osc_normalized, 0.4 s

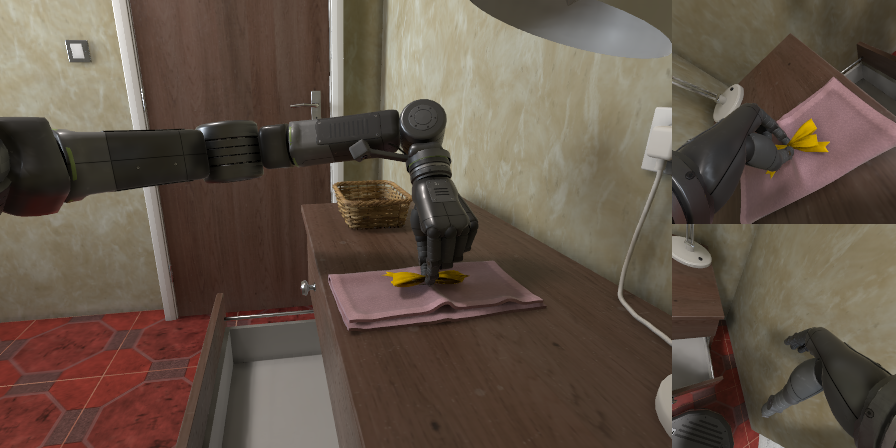R 364 65 1114, 0 0 -100, 100 0 0, 96, tips 15 -12 123, 21 106 124, 4 106 125, -13 107 122, -28 104 102. L 420 636 832, 0 0 -100, -71 71 0, 0, tips 15 -37 124, 16 -53 125, 7 -45 63, -10 -43 56, -22 -42 51. Camera 619 141 1088, -56 76 -32, 81 59 -1

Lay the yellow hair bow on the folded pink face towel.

[0.000, 0.000, 0.000, 0.000, 0.000, 0.000, -1.00, 0.000, 0.000, 0.000, 0.000, 0.000, 0.000, 0.000, 0.000, 0.000, 0.000, 0.000, 0.000, 0.000, 0.000, 0.000, 0.003, 0.000, -0.019, 0.000, 0.000, 0.000, 1.00, -0.009, 0.064, 0.014, -0.008, -0.062, 0.015, 0.000, 0.000, 0.000, 0.000, 0.000, 0.000, 0.000, 0.000, 0.000]
